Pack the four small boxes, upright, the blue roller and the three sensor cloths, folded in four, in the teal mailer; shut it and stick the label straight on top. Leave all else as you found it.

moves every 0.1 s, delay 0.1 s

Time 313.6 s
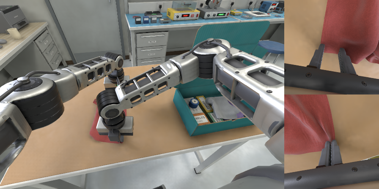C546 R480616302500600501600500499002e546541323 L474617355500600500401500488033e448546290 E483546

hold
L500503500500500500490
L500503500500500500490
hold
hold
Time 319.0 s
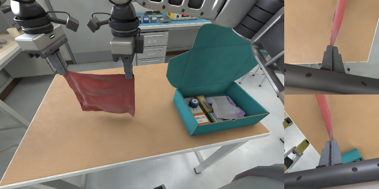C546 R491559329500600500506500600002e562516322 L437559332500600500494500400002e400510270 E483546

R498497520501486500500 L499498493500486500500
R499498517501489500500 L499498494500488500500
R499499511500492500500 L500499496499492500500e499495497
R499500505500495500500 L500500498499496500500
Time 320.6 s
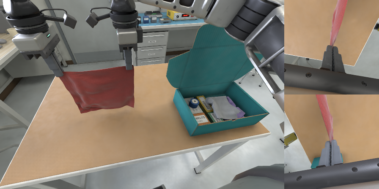C546 R490558339500600500481500598002e559517323 L436558329500600500518500402002e399509268 E483546

hold
hold
hold
hold
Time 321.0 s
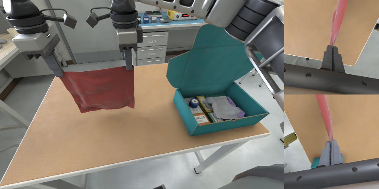C546 R490558339500600500481500598002e559517323 L436558329500600500518500402002e399509268 E483546

hold
hold
R500503498 L500503498
R501507496 L501507496
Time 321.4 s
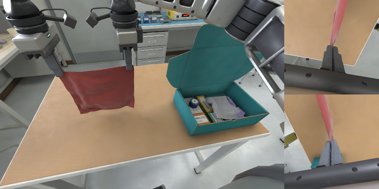C546 R490559339500600500481500598002e559517323 L436559329500600500518500402002e399509268 E483546

R501511494 L501511494
R501513492 L501513492
R502511488 L502511488
R503507485 L503507484
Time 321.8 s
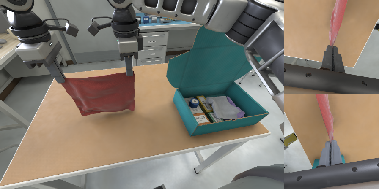C546 R491563336500600500481500598002e560519323 L437563326500600500518500402002e397510267 E483546

R504504483 L503505483
R503504483 L503504483
R503504483 L503504483
R503504483 L503504484
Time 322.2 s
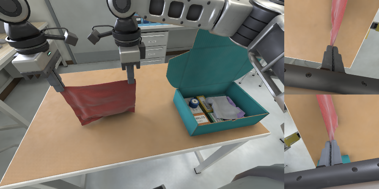C546 R492566329500600500481500598002e563520323 L438566318500600500518500402002e393511263 E483546

R503504483e505498499 L503504484
R503505483 L503505483e494498491
R503504484 L503505483
R503505484 L503504484
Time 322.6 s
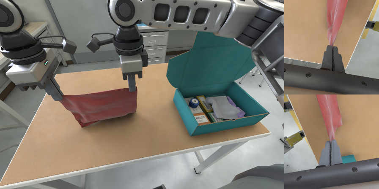C546 R493567322500600500481500598002e565520323 L440567312500600500518500402002e390511260 E483546

R503504487 L503503487
R502502491 L502502491
R501501496 L501501495
hold
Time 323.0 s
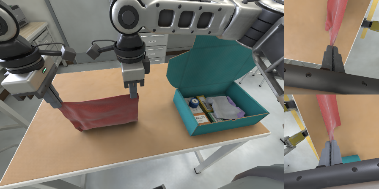C546 R494569316500600500482500598002e566521323 L441569306500600500518500402002e388512257 E483546

hold
R500500500
hold
hold
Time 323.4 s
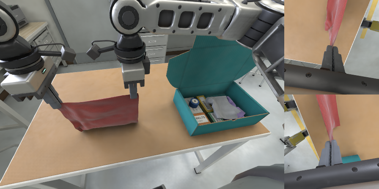C546 R494569316500600500481500598002e566521323 L441569305500600499518500402002e388512257 E483546

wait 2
R501503496 L500503497
R501507493 L501507493
R502511490 L502511489
R503513487 L503513487
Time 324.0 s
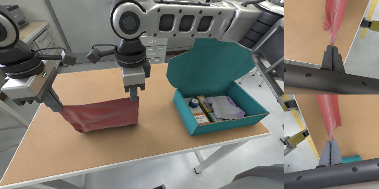C546 R495571314500600500481500598002e566521323 L441571303500600500518500402002e387512256 E483546

R503514485 L503515486
R503514485 L502515485
R502515485 L502514485
R502515486 L503514486
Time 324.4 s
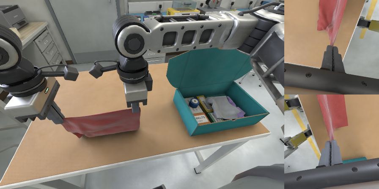C546 R496577307500600500481500598002e567524323 L442577297500600500518500402002e385515254 E483546

R503514486 L503515486
R503514485 L503515485e495504495
R503515485 L503515485e497502496
R503514486 L502514486
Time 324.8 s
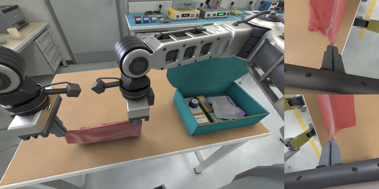C546 R497584301500600500481500598002e566528323 L444584291500600500518500402002e384518253 E483546

R502511489 L502511489
R501508492 L502508492
L501504496
R500501499
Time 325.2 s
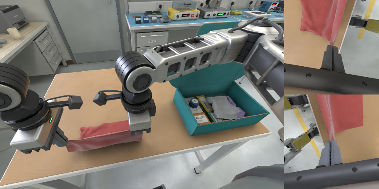C546 R498588296500600500481500598002e565530323 L445588286500600499518500402002e383519252 E483546

R500500500
hold
hold
R500504502e500498500 L500504502
R500509504 L499509504
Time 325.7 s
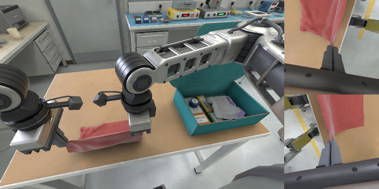C546 R498588296500600500481500598002e565530323 L445588286500600499518499402002e383519252 E483546

R500514507 L499515506
R499517509 L499518509501500500500
R498517512 L498517513
R497516515 L497515516
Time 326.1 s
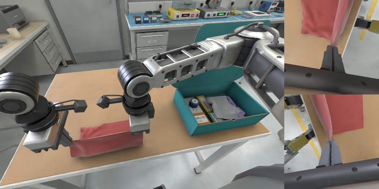C546 R498595300500600500481500598002e566533323 L444595290500600500518500402002e384522254 E483546

R497515518 L497515517
R497514519 L497515518
R497514518 L497514518
R496513518 L497513518
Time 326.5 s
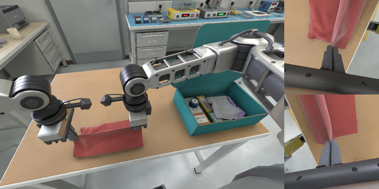C546 R496602308500600500481500598002e566536323 L443602297500600500518500402002e386526257 E483546

R496512517 L496512517
R497512516 L496512517
R498513514 L498512514
R498513511 L499512511
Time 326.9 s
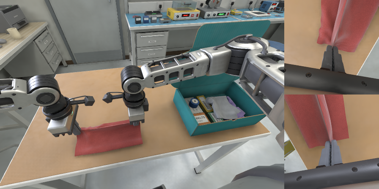C546 R495607315500600500481500598002e566539323 L441608305500600500518500402002e388529261 E483546

R499511507 L499512507e504503505
R499510503 L499511503
R500510499 L500509500
R501509497 L500509497
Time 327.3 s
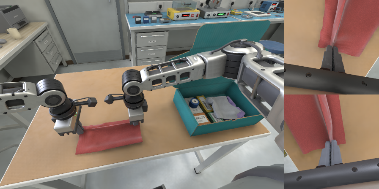C546 R494613318500600500481500598002e565542323 L441613307500600500518500402002e390531263 E483546

R501507497 L500508496
R500507497 L500506497
R500505498 L500504499
R500503500 L500503500
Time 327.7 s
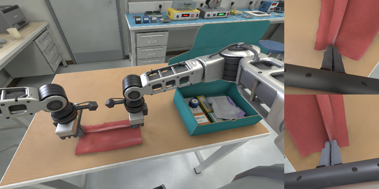C546 R495616316500600500481500598002e565544322 L441616306500600500518500402002e390533263 E483546

L500502500
hold
R500502500
hold
R500502500500500500508 L500502500500500500510
R500502502 L500502502500500500508
R500502504501500500508 L500502503500500500509
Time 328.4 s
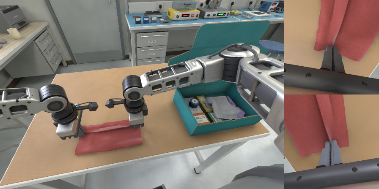C546 R494616316500600500481500598002e564544322 L441616306500600501518501402002e390533264 E483546

R500502505 L499502504
R499502505500500500507 L499502504500500500507
R499502505 L499502504
R500502504500500500506 L499502504500500500506
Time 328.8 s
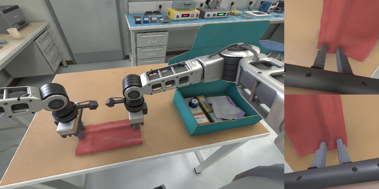C546 R494616318500600501481499598024e564544322 L441616308500600501518501402023e390534264 E483546

R500502504 L499502504
R500502504 L499502503
hold
L500502501
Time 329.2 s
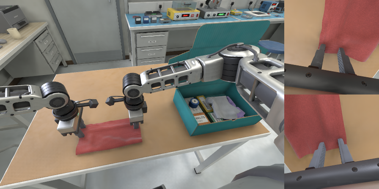C546 R494616320499600501481499598030e564544322 L440616309500600501518501402030e391534265 E483546

R500502501
Re498496501
hold
hold
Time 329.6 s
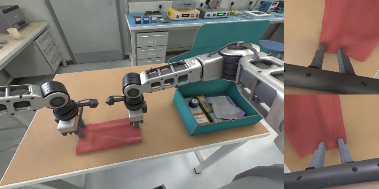C546 R494616320500600501481499598030e564543323 L440616310500600501518501402030e391534265 E483546

R500497500 L500497500
R500492500 L500491500
R500484500 L500484500
R499480500500501500503 L499480500
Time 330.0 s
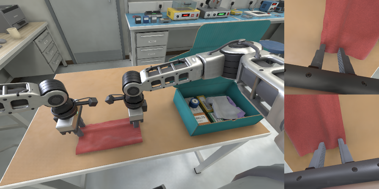C546 R494614320500600501481499598030e564542323 L440614309500600501518501402030e391533264 E483546

R496485498500507500500 L494483498
R492492496500514500506 L489487496
R490494495500517500500 L486489495499500500500e492491489
R490495495500518500503 L485490495
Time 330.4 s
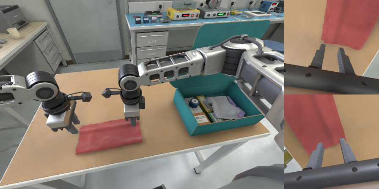C546 R492607319499600501495499600038e563539323 L437606308500600501518501402030e388529261 E483546

R490495495500518500500 L486490495
R490495494500518500504 L486490496
R490495494499518500500 L486489496
R490496494499517500504 L486489495
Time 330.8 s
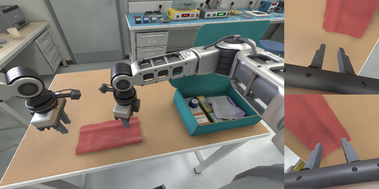C546 R487605316500600501523499597045e559540323 L431602306500600500518500402030e384527256 E483546

R490495495500517500500 L486490495
R490495495500518500503 L486490495
R490498495500518500500 L487491494
R490501495500517500504 L489492494
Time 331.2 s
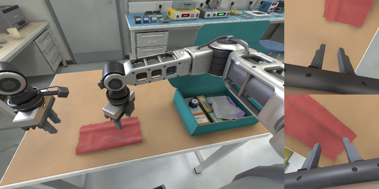C546 R483603314500600500546500589052e555540324 L425598304500600500518500402030e381525250 E483546

R490502496500517500500e490499500 L491492494
R490503496500518500503 L492492493
R490503496500518500500 L492493492
R490504495500517500503 L492493493
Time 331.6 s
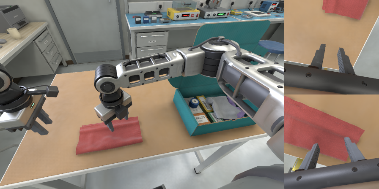C546 R478604312500600500571500571059e550541323 L420594301500600500518500402030e379524244 E483546

R490504496500517500500 L492493493
R490503496500518500503 L492493493
R490503496500518500500 L491493493
R489504495500517500504 L492493493
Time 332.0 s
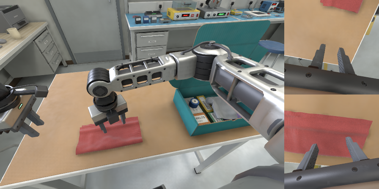C546 R474606310500600500587500549065e545543323 L417590298500600500518500402030e377523239 E483546

R489504495500517500500 L492493492
R490503496500517500500 L492493493
R492503497500514500500 L493494495e498496491
R494502498500510500500 L495496496
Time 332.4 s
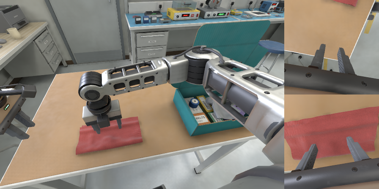C546 R469607308500600500597500525069e540545321 L413587295500600500518500402030e376523234 E483546

hold
hold
hold
R501504500
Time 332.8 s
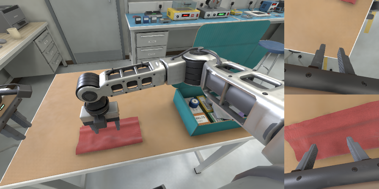C546 R468608308500600500598500519069e539546321 L412586294500600500518500402030e375522232 E483546

R501508500
R501511500
R501513500
R501513500
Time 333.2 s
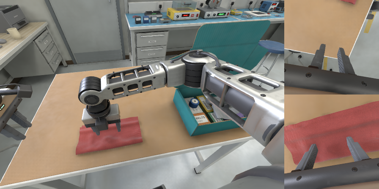C546 R469611308500600500598500519069e539548321 L412587294500600500518500402030e375522233 E483546

R501511500
R501508500
R500506500e499499500
R500504500
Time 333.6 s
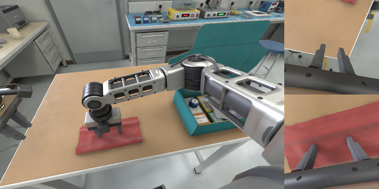C546 R469615308500600500598500519069e539550320 L412587294500600500518500402030e375522233 E483546

R500503500
hold
hold
R501503499500501500490
R501503499500501500490
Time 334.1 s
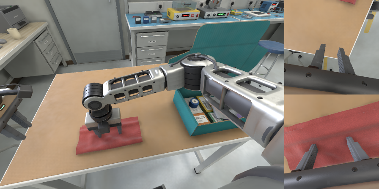C546 R469616308500600500598500519069e539550320 L412587294500600500518500402030e375522233 E483546

hold
R500503500500499499503
R500503500500500499490
R501503499500500500490
